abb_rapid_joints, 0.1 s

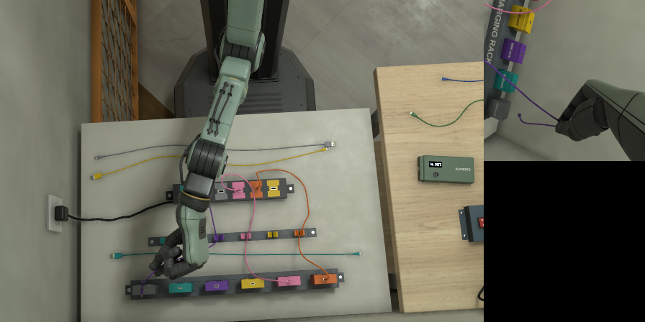R joints 16 6 116 -6 -50 -70, 659 -226 1116, 46 -80 -39, 87 49 0, 0, tips 21 48 149, 22 62 150, 8 53 78, -14 51 69. Torso joints 761. Base. Camera 668 -54 2269, -20 1 -98, 5 100 0
MoveAbsJ [16.4,5.6,116.4,-5.8,-50.2,-70.5], vmax, fine, tool0;
g_MoveTo 0.0;
Set_thumb [21.1,47.6,149.3];
Set_index [22.4,61.9,150.1];
Set_middle [7.8,53.5,78.0];
Set_ring [-13.5,50.8,69.5];
Set_torso [761.3];
Set_base [0.0,0.0,0.0];

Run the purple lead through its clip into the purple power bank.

MoveAbsJ [16.1,5.0,116.1,-6.2,-49.5,-70.1], vmax, fine, tool0;
Set_thumb [20.2,62.4,145.3];
Set_index [24.0,50.4,146.3];
Set_middle [7.8,53.8,76.8];
Set_ring [-13.6,51.8,68.2];
Set_base [0.1,0.0,0.0];
